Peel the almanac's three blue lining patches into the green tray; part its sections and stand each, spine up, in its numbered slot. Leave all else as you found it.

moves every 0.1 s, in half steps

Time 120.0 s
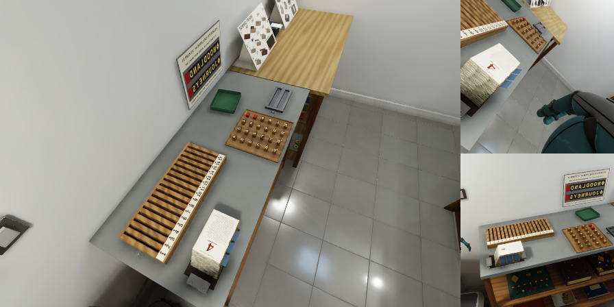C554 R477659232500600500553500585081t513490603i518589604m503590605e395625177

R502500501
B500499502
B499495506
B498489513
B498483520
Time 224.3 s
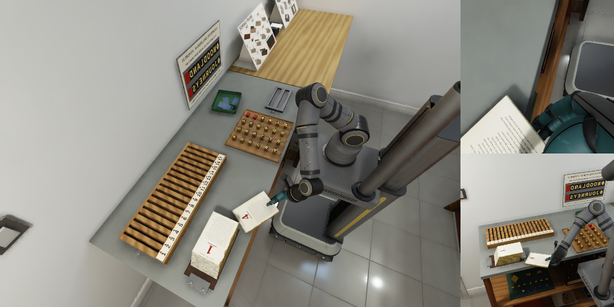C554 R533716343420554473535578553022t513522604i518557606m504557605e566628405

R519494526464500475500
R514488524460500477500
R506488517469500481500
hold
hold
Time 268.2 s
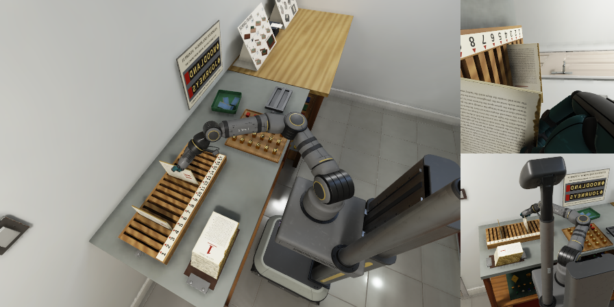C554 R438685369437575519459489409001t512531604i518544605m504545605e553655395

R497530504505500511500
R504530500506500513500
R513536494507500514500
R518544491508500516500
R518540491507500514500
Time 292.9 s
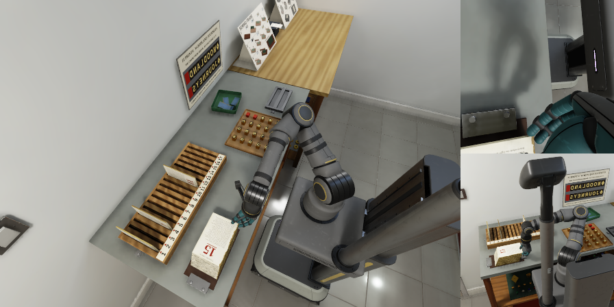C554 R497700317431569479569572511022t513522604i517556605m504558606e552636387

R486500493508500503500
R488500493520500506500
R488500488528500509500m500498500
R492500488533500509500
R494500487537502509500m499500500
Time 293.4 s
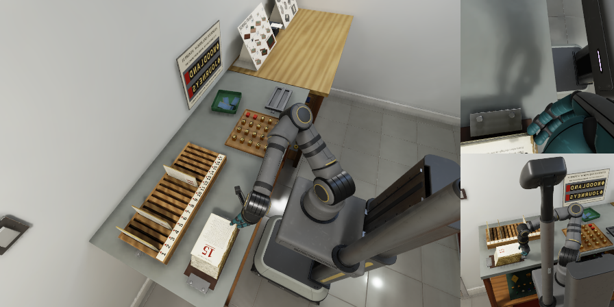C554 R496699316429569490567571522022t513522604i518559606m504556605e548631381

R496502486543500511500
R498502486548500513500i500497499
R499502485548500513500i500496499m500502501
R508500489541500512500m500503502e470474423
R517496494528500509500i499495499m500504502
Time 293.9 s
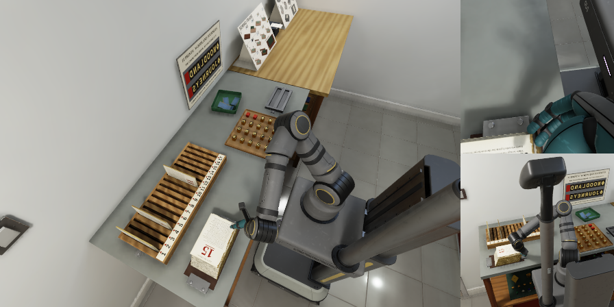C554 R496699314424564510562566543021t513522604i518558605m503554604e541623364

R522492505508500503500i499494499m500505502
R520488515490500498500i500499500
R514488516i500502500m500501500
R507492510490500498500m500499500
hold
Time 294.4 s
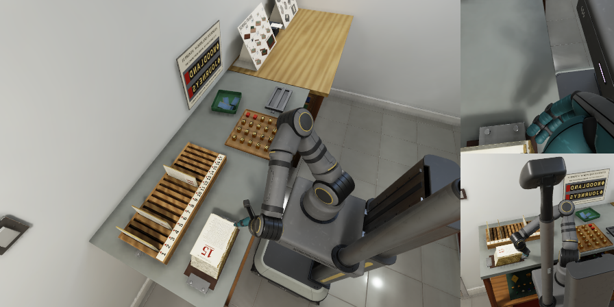C554 R500698315424565509562567541022t513522604i518556605m503558606e543622366

hold
hold
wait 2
R502486510
R501476517499500498500
R482474518498492490500
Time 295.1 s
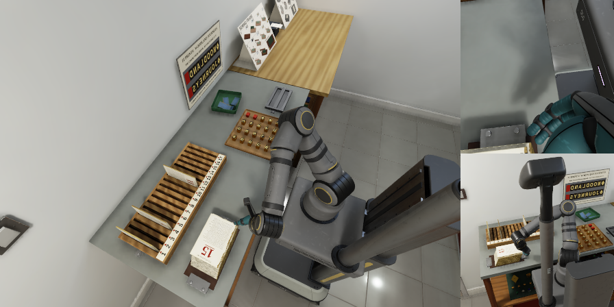C554 R500696317425565508562567541022t513522604i518557605m503557606e544622367

R450484511494484483500
R411492500492474473500
R384498493490468465500
R368500487488462461500
R360502484489460459500e413570461
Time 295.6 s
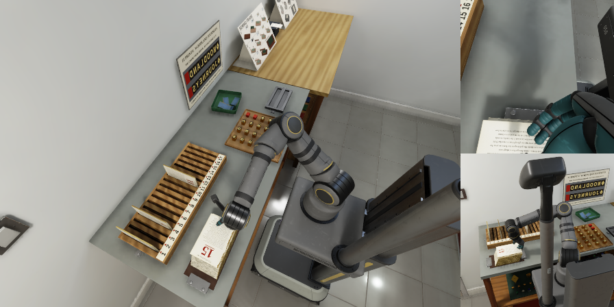C554 R481695315440580491566556550022t513522604i518557605m503557606e538629368

R358506481489460459500e408578442
R364512478489460459500
R386516479490466465500
R416518482491472471500
R449518486493482481500
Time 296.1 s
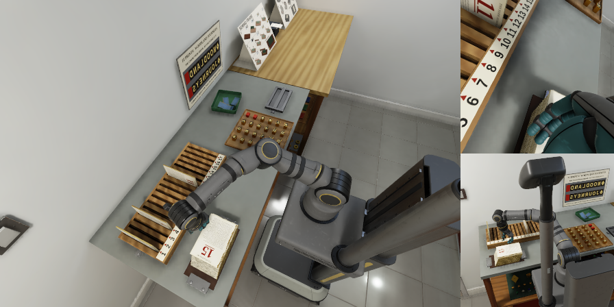C554 R459698311467591474566542562022t513522604i518557605m503557606e521643354

R475516490497488488500
R498512492
R517506490
R533502485
R544498481
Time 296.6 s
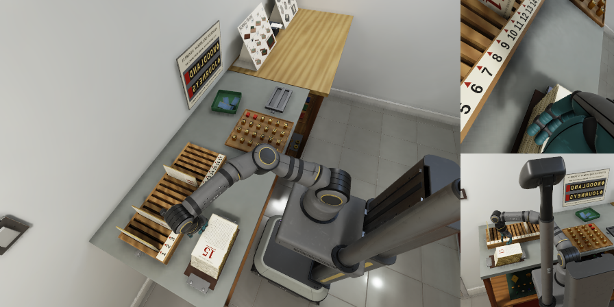C554 R460700308471592472565540565022t513522604i518557605m503556606e519646351

R548498480
R549498481m500500499
R540490486496502502500
R535480490493504508500
R551468491483508519500
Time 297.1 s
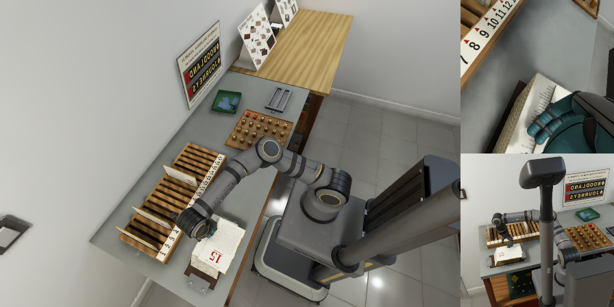C554 R468698304469590470565543563022t513522604i518557605m503556605e522643355

R579462489473514533500m500500501e563458592
R606464485467518542500e585456610
R622472482462522547500e596464609
R627482478462522547500
R623490475463520544500
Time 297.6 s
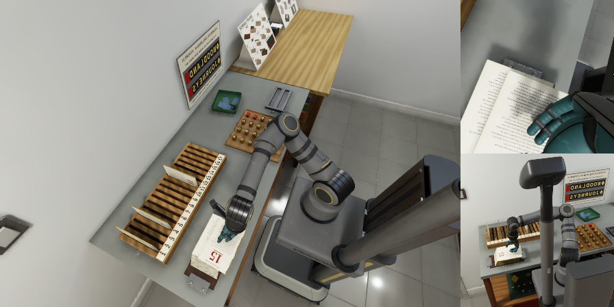C554 R488691300440568458554573542022t513522604i518557605m503556606e537635374

R605498475469516537500
R584502476475512527500
R552502484484508517500
hold
hold
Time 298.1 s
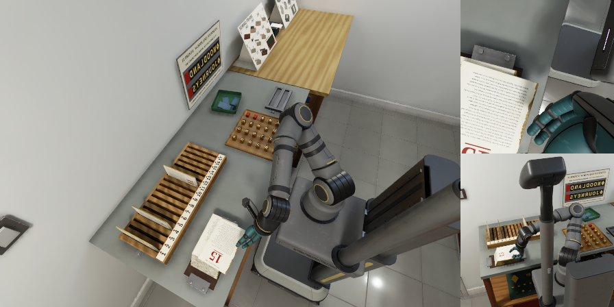C554 R501691296427551455544586527022t513522604i518557605m503556606e548631381

hold
hold
R509522491500504500500
R517546481500508500500
R517564481
R508566489
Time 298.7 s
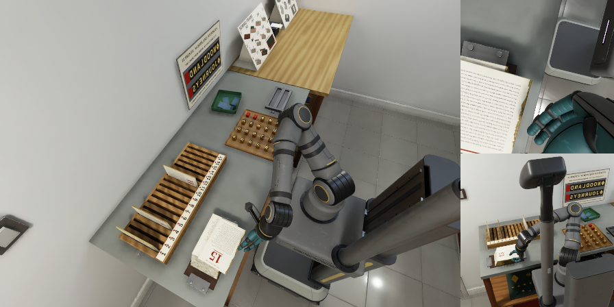C554 R503696294426551457544586526022t513522604i518557605m503556606e546629378

R487552506
R469534519
R457516525
R457506525t500503500i500499501m500496500
R468498517t500505500i500497501m500494500
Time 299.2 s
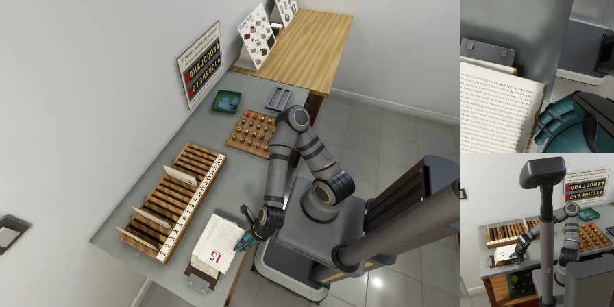C554 R497704296426551457545586526021t513523604i518557605m503556606e545630377

R483492510i500496500
R494492505t500504500i500494500m500494500
Rt500504500i500494500m500494500
Rt500504500i500494500m500494500
Rt499504500i500493499m500494499
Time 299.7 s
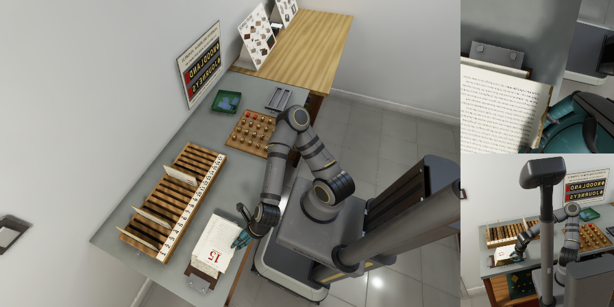C554 R495703298426551457545586526007t513529605i518550606m503546606e545630378

Rt500501499i500498499m500499499
Rt500506498i500497499m500498499
R500488500496506497500t501511496i500496498m500497498
R500468500488516494500t501513496i499494498m500496498e509508514
R499444503476532491500i499494498m501495497e520512524
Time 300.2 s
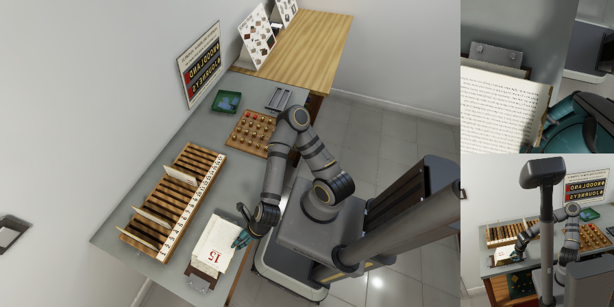C554 R495701297425551459546586523003t513531604i518546605m503545605e545631378

R494424507465548488500
R493414512456558486500t501507498i500496499
R489414519450564484500m500497499
R491424528449566482500t501509497i500495498
R491432537449568482500t500510496i500494498m500497499
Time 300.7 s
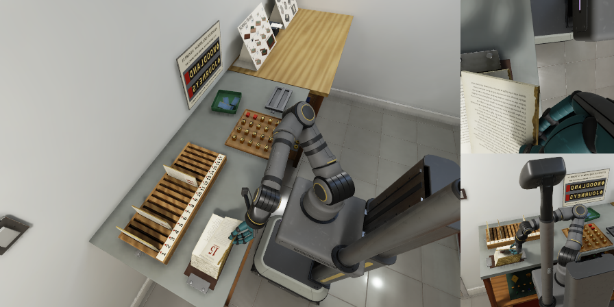C554 R494686300417550474555581479001t514531604i517546605m504544604e552633385

R494442549449568482500t500512495i500493497
R497448559448568483500
R502454574448566483500m500496499
R507458590448566483500t500512496
R514464604450566484500
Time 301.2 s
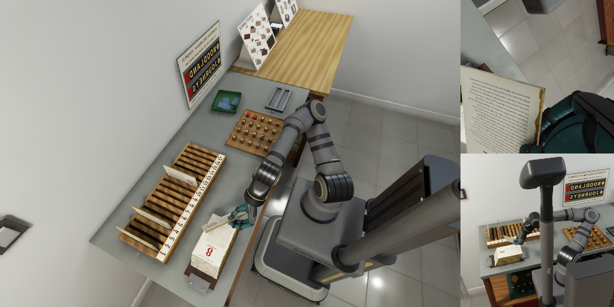C554 R493675313417555495542558430000t514532604i518546605m504544605e567639394

R519468619450568484500
R523472628452566483500
R525476637452564483500
R522480640455560484500
R519484644457556485500
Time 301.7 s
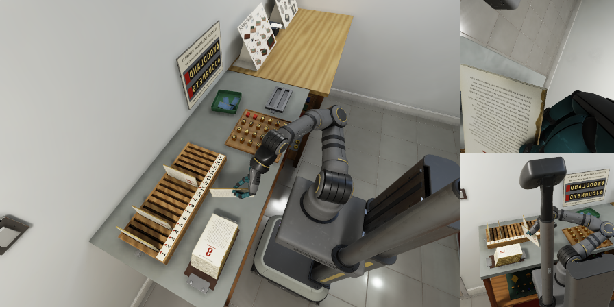C554 R498670339425565511508526404000t514532604i518546605m504544605e592653399

R510486643460552486500
R500490644463550487500e557542489
R477492639467546487500e522524496
R452498631473538489500
R421504615480530492500
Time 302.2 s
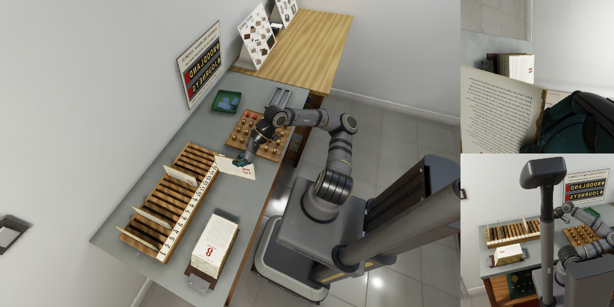C554 R497669367436575516477501403000t514532604i518546605m504544605e602661398

R397512595487520495500
R380520579492512497500
R371526568
R368532562500504500500
R366534559
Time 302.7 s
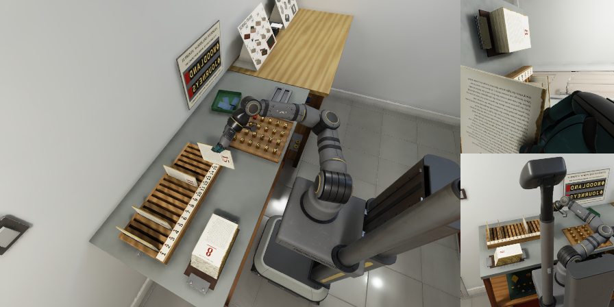C554 R475673384440579516468494405000t514532604i518546605m504544605e584659401

R376534552
R393530544
R414526534
R436518524
R459512515
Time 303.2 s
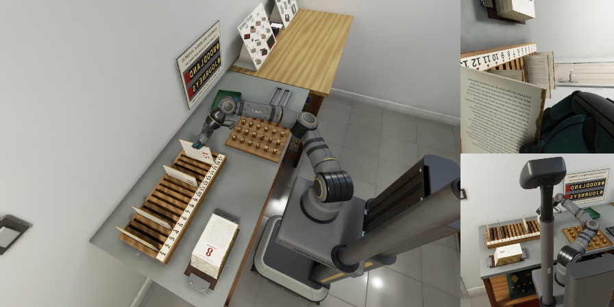C554 R455679393440579516467495406000t514532604i518546605m504544605e564660400

hold
Rt500508497i499497499m500497498
R497498499
hold
hold
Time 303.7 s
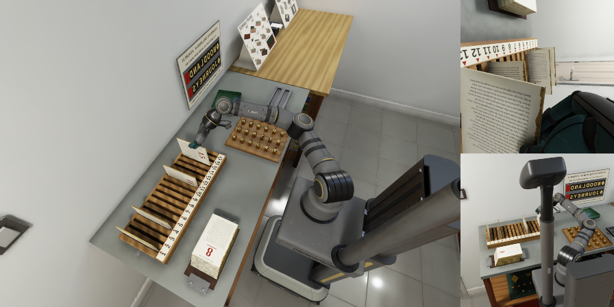C554 R452680394440578517467495406001t514532604i517546605m503544605e561660399

hold
R499498503508486498500
R497500504516476497500
R497502504516476497500
R496506502
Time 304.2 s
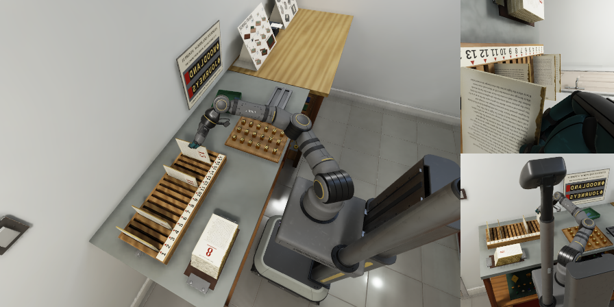C554 R452680395439578516476502403001t514532604i517546605m503544605e558660398

R497510504
R495514503502498499500
R493522503
R491530504
R491532504502500504500
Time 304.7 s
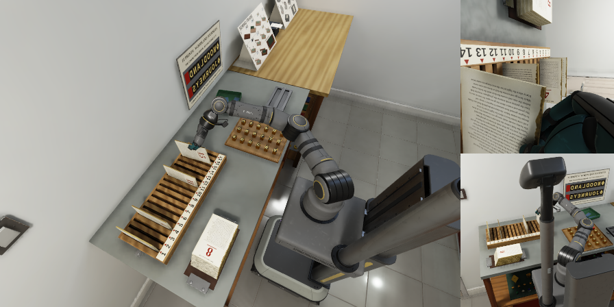C554 R451683395439578516479504402001t514532604i517546605m503544605e557661397

R494530505504500509500
R500530500506500513500
R509532496507500514500t499508497e533534513
R516540492508500516500
R521544492508500516500
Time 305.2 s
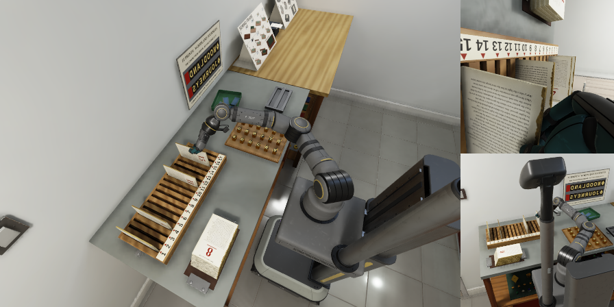C554 R451690395434572519478506403001t513532604i517546605m503544605e561666399

R517534494506500513500
hold
hold
hold
hold
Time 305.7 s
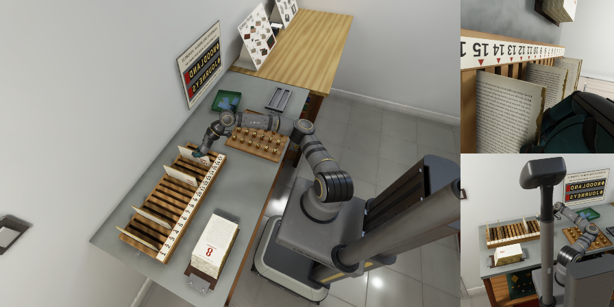C554 R453694394430568521478507403001t513532604i517546605m503544605e566670400

Rt499506498i500497499m500498499
R502498499t500502500i500499500m500499500
R502496499t500499500i500501500m500501500
R504494498t500499500i500501500m500501500
R505484497t500498500i500502500m500502500
R512474492503498501500t500501500i500499500m500499500
R527460474509488500500t500498500i500502500m500502500
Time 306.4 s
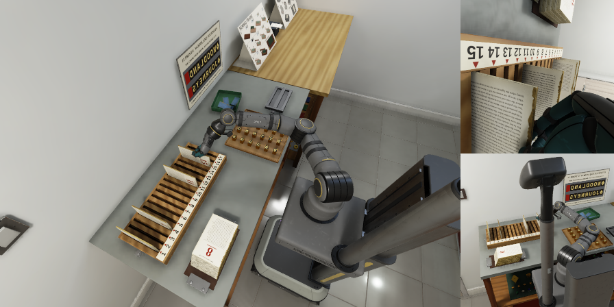C554 R454692394430568521479508403004t513530604i517548605m503545605e566669401

R546452452518474500500t500492500i500508500m500511500
R560454421530460499500
R567462399539448499500t500494500
R569474383543442497500
R571484378546438498500e508470498
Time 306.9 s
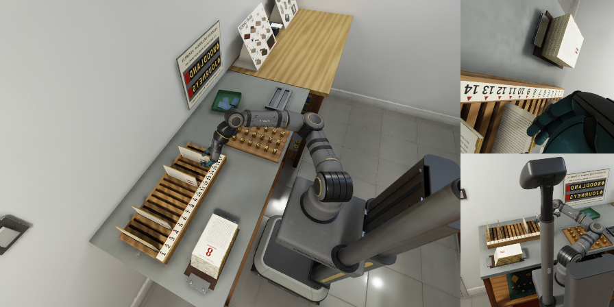C554 R466684376425564514507530405021t513522604i517556605m503556605e572663401

R569494374546436498500
R568500373547436497500
R568504373547434497500
R568506373547434497500
R569510374547434497500
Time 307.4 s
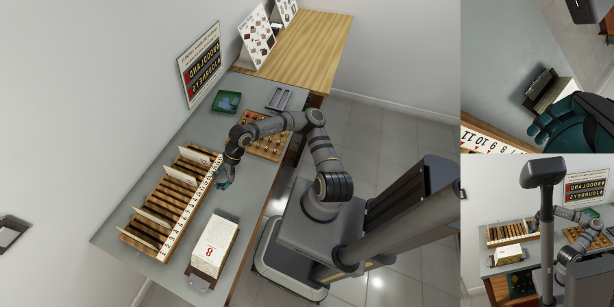C554 R479684350422562501545557432022t513522604i517556605m503557605e571655400

R568516377549434497500
R569522379549432497500e444454476
R570528383552430498500e436452468
R572540391552428498500e431454462
R570550400550430498500e428454455
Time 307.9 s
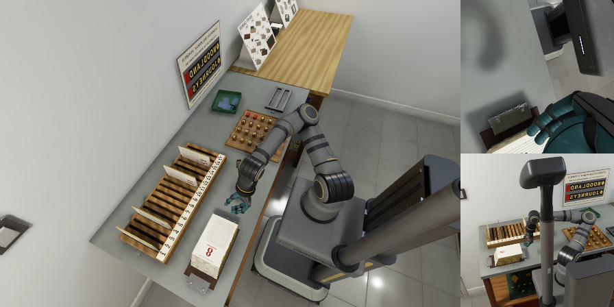C554 R493689326426566487567572483022t513522604i517556605m503557605e560645395

R555560425541442498500e436466457
R535560448530458499500
R516550473519476498500
R503538488
R497522495
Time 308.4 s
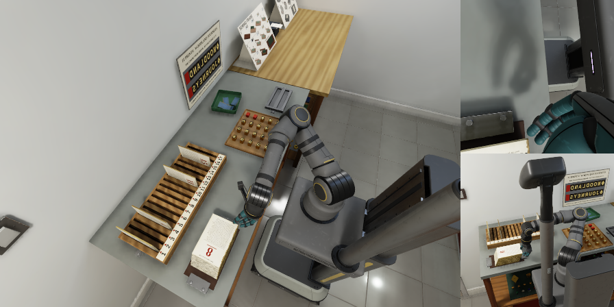C554 R499700317430570482569572513022t513522604i517556605m503557605e550640388

R497510499500498500500
hold
hold
hold
R492502502496500500500
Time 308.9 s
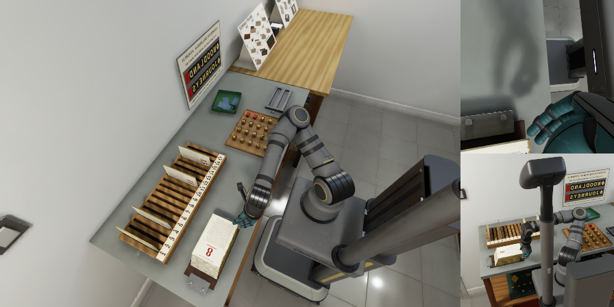C554 R499700317430569482568572513022t513522604i517556605m503557605e550640388

R485502501493500499500
R480504500
R483502497497500499500
R486500493507500501500
R489500492520500504500
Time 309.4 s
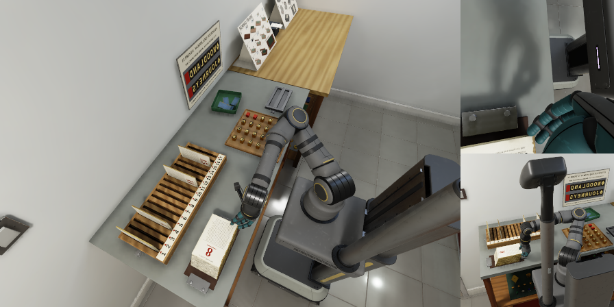C554 R496701316431570481569572512022t513522604i517557605m503557605e549641388

R490500489528500507500
R494500487533500509500
R494500487538500511500
R496500486544500513500i500499500
R495502485548500513500i500498500e454456411
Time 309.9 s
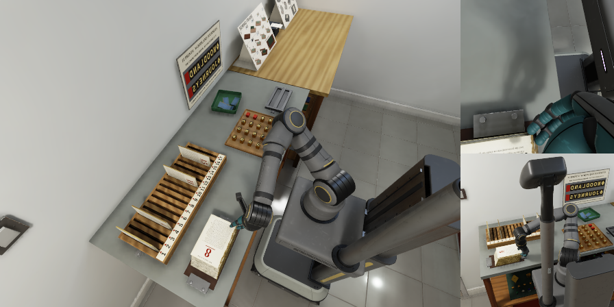C554 R496701315427568498565570530023t513522604i518559606m503555604e542633377

R498502486548500513500e456464408
R506500490541500512500i500496499m500502501
R515498495528500509500m500503502
R520492506508500503500i499495499
R519488513491500500500i499500500m500503501
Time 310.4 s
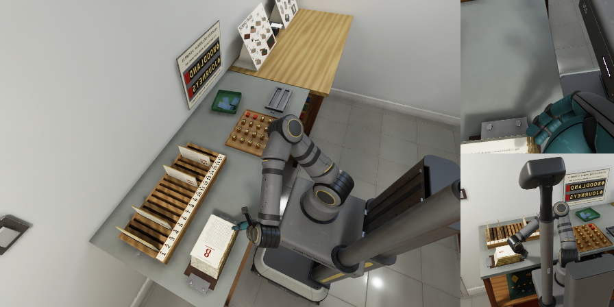C554 R498700313424563512561565545022t513522604i518555605m503557606e536627364

R514488516486500498500i500501500m500501500
Rm500499499
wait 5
R501500502
hold
hold
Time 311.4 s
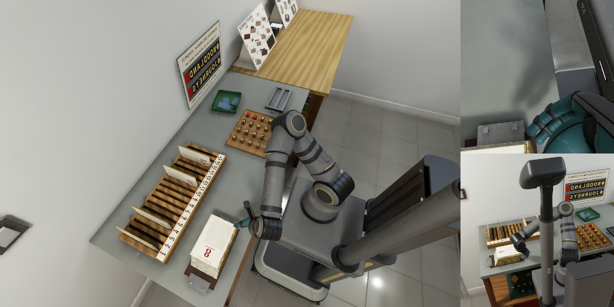C554 R499699315424564508562567541022t513522604i518556605m503557605e540627368

R504488509
R503476516499500498500
R482474518498492490500
R451482512495484480500
R412492502493474470500
